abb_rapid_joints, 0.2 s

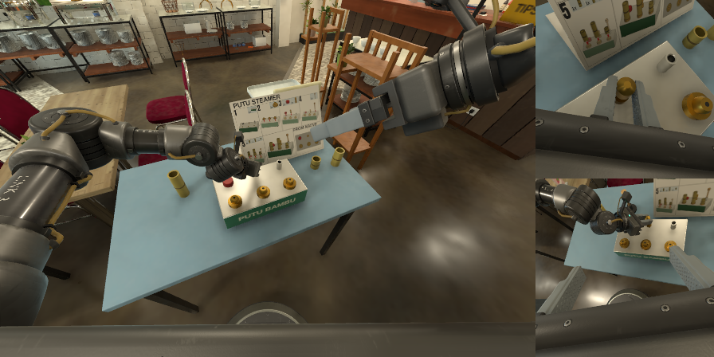R joints 147 47 -97 143 -47 11 -14, 383 -118 480, 45 58 -68, 68 -71 -16, 110. L joints 87 22 -102 107 -47 -46 -45, 612 47 153, 67 -30 -68, -41 -91 0, 21. Torso joints 734. Base. Camera 127 -1 646, 65 0 -76, -1 -100 0
T_ROB_R: MoveAbsJ [147.2,47.4,-97.4,143.4,-47.2,11.2,-13.5], vmax, fine, tool0;
T_ROB_R: g_MoveTo 110.0;
T_ROB_L: MoveAbsJ [86.5,22.1,-102.2,107.3,-46.6,-46.1,-44.7], vmax, fine, tool0;
T_ROB_L: g_MoveTo 20.8;
Set_torso [734.3];
Set_base [0.0,0.0,0.0];

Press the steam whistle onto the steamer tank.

T_ROB_R: MoveAbsJ [147.3,47.5,-97.4,143.5,-47.3,11.2,-13.5], vmax, fine, tool0;
T_ROB_L: MoveAbsJ [85.2,22.2,-102.8,106.6,-44.3,-46.8,-46.9], vmax, fine, tool0;
T_ROB_L: g_MoveTo 0.3;
